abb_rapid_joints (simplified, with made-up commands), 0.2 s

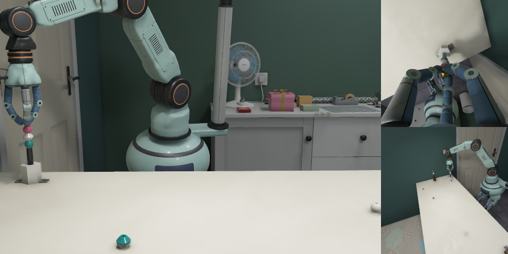R joints 56 25 79 10 71 104, 307 -446 174, -1 0 -100, -96 -29 0, 12, tips 0 -14 146, 13 0 145, -7 14 146. Torso joints 160. Base. Camera 1399 -231 349, -96 20 -19, 21 98 -1
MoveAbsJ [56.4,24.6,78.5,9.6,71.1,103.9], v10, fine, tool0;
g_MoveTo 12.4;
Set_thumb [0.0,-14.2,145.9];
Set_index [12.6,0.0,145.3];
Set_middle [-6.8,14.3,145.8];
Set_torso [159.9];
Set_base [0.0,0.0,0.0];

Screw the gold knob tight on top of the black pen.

MoveAbsJ [56.4,24.4,78.9,9.8,71.0,131.7], v10, fine, tool0;
g_MoveTo 0.0;
Set_thumb [0.0,-9.8,143.3];
Set_index [2.2,6.4,142.6];
Set_middle [-5.9,-1.6,142.3];
Set_base [0.0,0.2,0.0];
